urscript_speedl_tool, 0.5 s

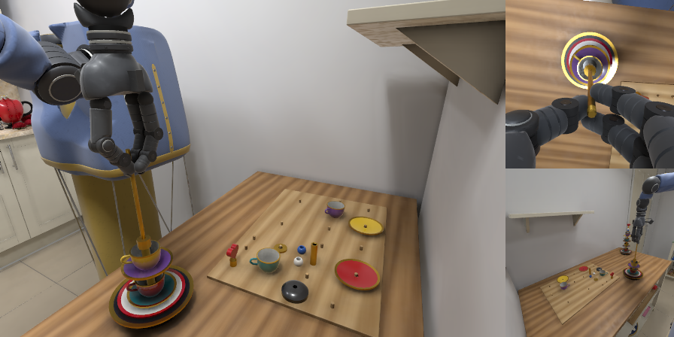R -213 153 451, 0 100 1, 43 -1 90, 0, tips 0 -9 176, 15 9 178, -15 2 174. Base. Camera 475, 0 35 94, 100 1 0

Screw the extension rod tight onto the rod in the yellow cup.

speedl(in_tool([0.006, -0.012, 0.000, -0.01, -0.01, 1.84]), a=5)
rq_move(255)
set_thumb([0.000, 0.000, 0.000])
set_index([0.000, 0.000, 0.000])
set_middle([0.000, 0.000, 0.000])
set_base([0.000, 0.000, 0.000])
